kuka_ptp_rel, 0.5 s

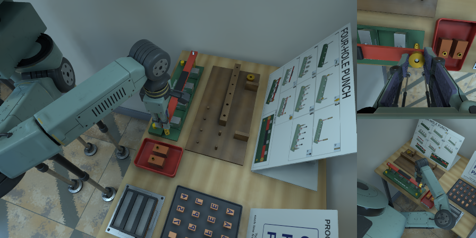R joints 75 109 -75 127 -66 90 58, 580 -39 108, 0 0 -100, -5 -100 0, 27. Torso joints 594. Base. Camera 729 -377 687, -15 50 -85, 98 18 -7

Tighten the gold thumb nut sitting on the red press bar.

PTP_REL {A1 -0.13, A2 0.07, A3 -0.05, A4 0.14, A5 -0.04, A6 -0.13, A7 60.89}
GRIP(8.6)
SET_torso({t1 1.5})
